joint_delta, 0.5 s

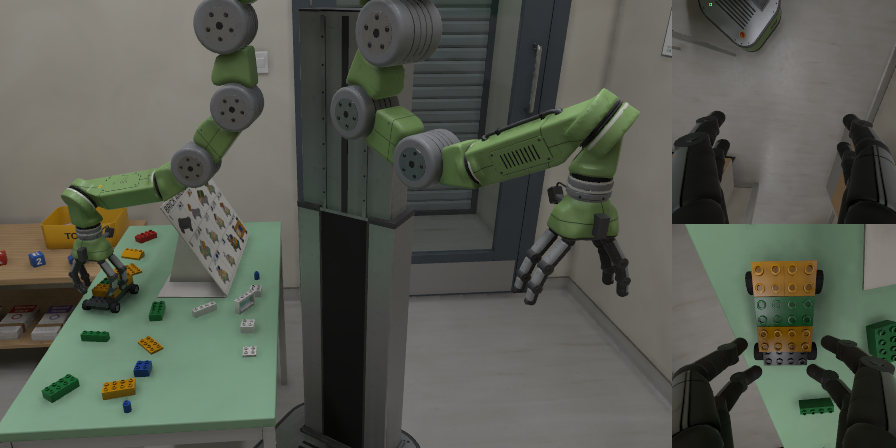R joints 63 -4 30 53 151 93 -23, 253 -548 784, -1 -2 -100, -38 93 -1, 81, tips 18 -48 146, 18 49 147, -18 35 146, -18 -35 146. L joints 75 -27 84 61 73 -162 -51, 179 554 1082, 0 1 -100, -65 76 0, 126, tips 18 74 147, 18 -74 147, -18 -74 147, -18 74 147. Torso joints 847. Base. Camera 1001 642 1507, -78 -49 -40, -53 85 0

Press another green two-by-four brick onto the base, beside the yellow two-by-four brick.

R352430572561465589398501t500500500i500500500m500513501r500487501 L500499500500500500500500
